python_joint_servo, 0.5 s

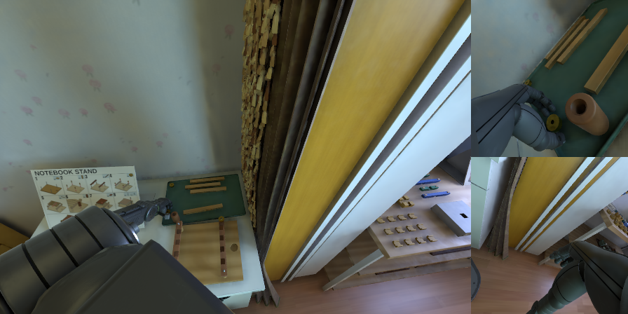R joints -25 38 -33 86 -10 -16 42, 222 -260 734, -9 -3 -100, 95 29 -10, 81, tips 13 -10 103, 18 89 104, 3 90 105, -11 90 102, -24 88 86. L joints -12 46 -15 50 56 -7 12, 300 583 769, 0 0 -100, -86 -52 0, 34, tips 13 -16 105, 20 -63 106, 5 -63 105, -8 -34 55, -18 -33 50. Torso joints 923. Base. Head 35 45. Camera 118 49 1596, 58 41 -70, 58 -81 0
right.servo_j([-0.430, 0.667, -0.578, 1.494, -0.171, -0.287, 0.736])
right.gripper.move(0.081)
right.move_thumb(0.013, -0.010, 0.103)
right.move_index(0.018, 0.089, 0.104)
right.move_middle(0.003, 0.090, 0.105)
right.move_ring(-0.011, 0.090, 0.102)
right.move_little(-0.024, 0.088, 0.086)
left.servo_j([-0.205, 0.810, -0.254, 0.872, 0.979, -0.122, 0.215])
left.gripper.move(0.034)
left.move_thumb(0.013, -0.016, 0.105)
left.move_index(0.020, -0.063, 0.106)
left.move_middle(0.005, -0.063, 0.105)
left.move_ring(-0.008, -0.034, 0.055)
left.move_little(-0.018, -0.033, 0.050)
torso.move(0.923)
base.move(0.000, 0.000, 0.000)
head.move(0.619, 0.779)

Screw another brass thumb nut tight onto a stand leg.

left.servo_j([-0.193, 0.816, -0.280, 0.856, 1.002, -0.111, 0.209])
left.gripper.move(0.023)
left.move_thumb(0.013, -0.022, 0.105)
left.move_index(0.020, -0.057, 0.106)
left.move_middle(0.005, -0.058, 0.105)
left.move_ring(-0.008, -0.034, 0.056)
head.move(0.617, 0.779)
